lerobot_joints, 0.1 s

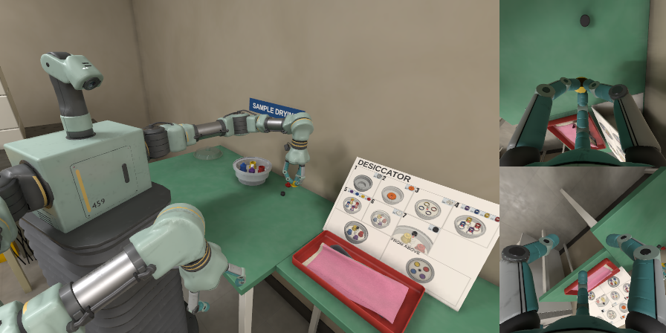R joints 86 30 -76 102 -113 97 132, 489 -30 136, -1 39 -92, -1 92 39, 80, tips 0 -48 147, 41 24 147, -42 24 147. L joints 93 70 -84 79 -134 123 47, 474 537 128, 0 0 -100, 18 98 0, 9, tips 0 10 146, 11 -7 146, -13 -8 146. Torso joints 345. Base. Camera 725 -332 616, -42 79 -44, 87 48 3
{"right_j1.pos": 86.2, "right_j2.pos": 29.7, "right_j3.pos": -75.8, "right_j4.pos": 101.9, "right_j5.pos": -112.7, "right_j6.pos": 96.7, "right_j7.pos": 132.1, "right_grip.pos": 56, "right_thumb_x.pos": 0.0, "right_thumb_y.pos": -48.3, "right_thumb_z.pos": 146.8, "right_index_x.pos": 41.5, "right_index_y.pos": 23.9, "right_index_z.pos": 146.6, "right_middle_x.pos": -41.6, "right_middle_y.pos": 24.1, "right_middle_z.pos": 146.8, "left_j1.pos": 93.3, "left_j2.pos": 70.0, "left_j3.pos": -83.5, "left_j4.pos": 79.4, "left_j5.pos": -133.7, "left_j6.pos": 123.0, "left_j7.pos": 46.5, "left_grip.pos": 6, "left_thumb_x.pos": 0.0, "left_thumb_y.pos": 9.7, "left_thumb_z.pos": 146.4, "left_index_x.pos": 10.7, "left_index_y.pos": -6.9, "left_index_z.pos": 145.8, "left_middle_x.pos": -13.1, "left_middle_y.pos": -7.6, "left_middle_z.pos": 146.2, "t1.pos": 345.1, "forward.pos": 0.0, "left.pos": 0.0, "turn_left.pos": 0.0}

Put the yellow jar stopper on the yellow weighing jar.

{"right_j1.pos": 86.2, "right_j2.pos": 29.7, "right_j3.pos": -75.8, "right_j4.pos": 101.8, "right_j5.pos": -112.7, "right_j6.pos": 96.8, "right_j7.pos": 132.0, "right_grip.pos": 57, "right_thumb_x.pos": 0.0, "right_thumb_y.pos": -48.5, "right_thumb_z.pos": 146.7, "right_index_x.pos": 41.9, "right_index_y.pos": 24.4, "right_index_z.pos": 146.5, "right_middle_x.pos": -41.9, "right_middle_y.pos": 24.4, "right_middle_z.pos": 146.9, "left_j1.pos": 93.5, "left_j2.pos": 75.4, "left_j3.pos": -83.6, "left_j4.pos": 83.7, "left_j5.pos": -133.5, "left_j6.pos": 123.6, "left_j7.pos": 45.1, "left_grip.pos": 0, "left_thumb_x.pos": 0.0, "left_thumb_y.pos": 5.2, "left_thumb_z.pos": 144.4, "left_index_x.pos": 3.9, "left_index_y.pos": -3.4, "left_index_z.pos": 142.0, "left_middle_x.pos": -6.0, "left_middle_y.pos": -3.5, "left_middle_z.pos": 142.9, "t1.pos": 345.1, "forward.pos": 0.0, "left.pos": 0.0, "turn_left.pos": 0.0}
